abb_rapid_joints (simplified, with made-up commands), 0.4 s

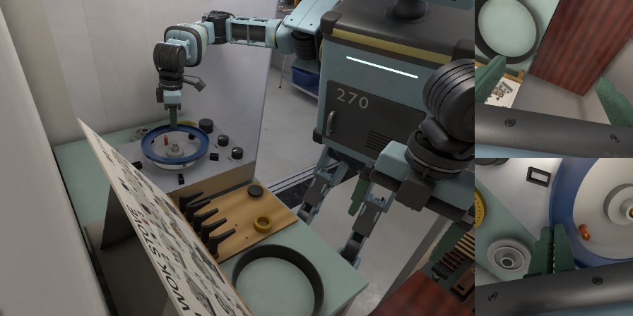R joints 76 82 -60 109 84 -87 64, 402 -472 945, 0 0 -100, 62 79 0, 4. L joints 124 36 -92 91 102 -96 55, 520 192 1098, 0 0 -100, 0 100 0, 110. Torso joints 461. Base. Camera 912 192 1426, -64 -50 -59, -66 75 8
T_ROB_R: MoveAbsJ [75.5,82.1,-60.4,108.9,84.3,-87.1,63.8], v10, fine, tool0;
T_ROB_R: g_MoveTo 3.8;
T_ROB_L: MoveAbsJ [123.9,36.4,-92.1,91.2,101.6,-96.0,55.1], v10, fine, tool0;
T_ROB_L: g_MoveTo 110.0;
Set_torso [460.6];
Set_base [0.0,0.0,0.0];

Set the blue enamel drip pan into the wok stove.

T_ROB_R: MoveAbsJ [74.4,82.3,-60.8,108.6,83.5,-84.4,63.9], v30, fine, tool0;
T_ROB_R: g_MoveTo 0.0;
